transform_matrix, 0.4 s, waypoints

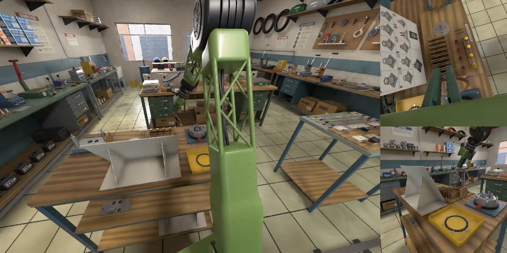R 794 3 242, 13 57 -81, 98 -22 0, 12. Base. Head -22 32. Camera 23 161 623, 78 -31 -54, -37 -93 0
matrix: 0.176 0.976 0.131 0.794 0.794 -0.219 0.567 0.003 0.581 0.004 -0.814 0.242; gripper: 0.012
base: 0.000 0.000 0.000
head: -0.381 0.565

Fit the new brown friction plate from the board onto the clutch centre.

matrix: 0.214 0.976 0.047 0.799 0.958 -0.220 0.183 -0.086 0.189 0.006 -0.982 0.210; gripper: 0.000
